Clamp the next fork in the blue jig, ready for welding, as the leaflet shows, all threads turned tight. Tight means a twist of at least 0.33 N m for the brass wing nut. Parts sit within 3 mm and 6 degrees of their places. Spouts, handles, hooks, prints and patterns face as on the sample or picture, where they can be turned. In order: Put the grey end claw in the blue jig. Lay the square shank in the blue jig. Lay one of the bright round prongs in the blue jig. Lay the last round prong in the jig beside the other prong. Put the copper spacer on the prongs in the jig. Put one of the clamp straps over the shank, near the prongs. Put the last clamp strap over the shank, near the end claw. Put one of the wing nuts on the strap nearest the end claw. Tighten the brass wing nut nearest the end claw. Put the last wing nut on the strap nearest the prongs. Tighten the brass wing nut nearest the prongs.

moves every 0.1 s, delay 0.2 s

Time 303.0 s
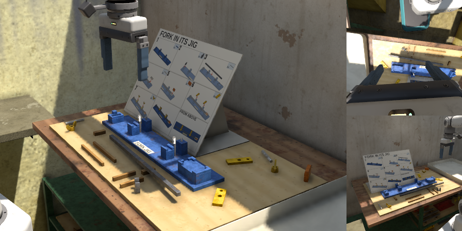C521 R473578511501600500428500570110e382520491

hold
B504500496
B513500486
B525499472
B536499456
R502501500 B543499446
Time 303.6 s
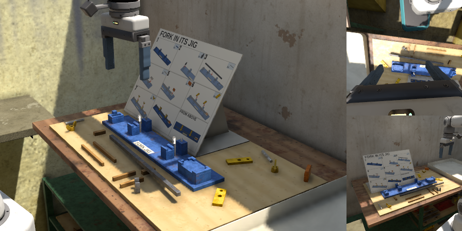C521 R477578512501600500430500571110e386520494

B545498438
R500500499 B542498436
R500500499 B535498442
B524497455
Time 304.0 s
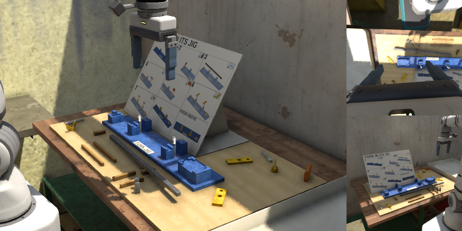C521 R493578513500600500438500578110e400520504

B511496474
hold
R497499500
hold
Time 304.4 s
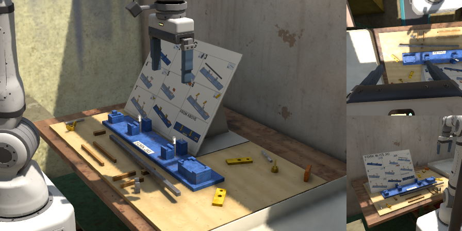C521 R498578509500600500444500583110e405520508

hold
hold
hold
hold
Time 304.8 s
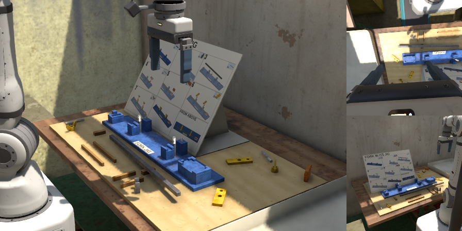C521 R498578509501600500444500583110e405520508

hold
R497508501500502500460 B500500500
R494518501500504500460
R489534503500507500460
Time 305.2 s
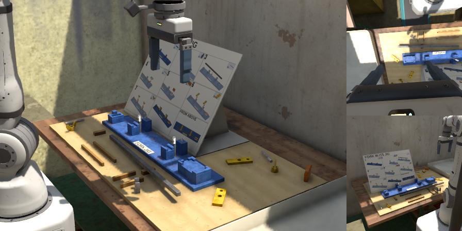C521 R498579510501600500444500583110e405520508

R484546504500509500500
R481554505500511500460
R481556505500511500462
R482557504500512500500
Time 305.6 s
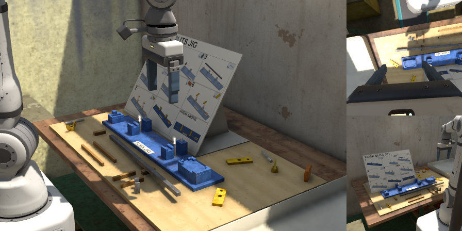C521 R492596511500600500455500589083e401520508

R481557504500512500500
R481556504500512500500
R481556505500511500500
R483553505500510500500
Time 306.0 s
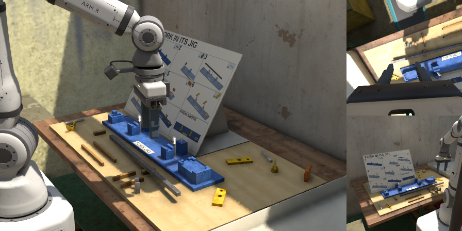C521 R484620513500600500471500596054e402520508

R485548504500509500500
R490536502500506500500
R494525501500503500500
R498512501
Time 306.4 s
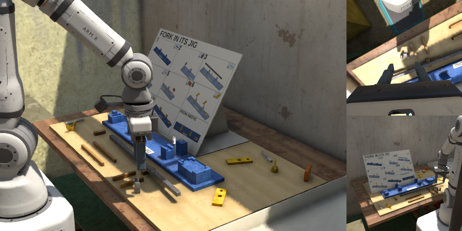C521 R479639514500600500483500598054e409520508

R499504500500501500500
hold
hold
hold
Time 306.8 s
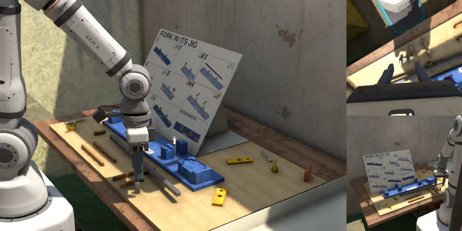C521 R478642514500600500484500599054e411520508

R500505501
R499510501
R499516500
R500518500
R500517500
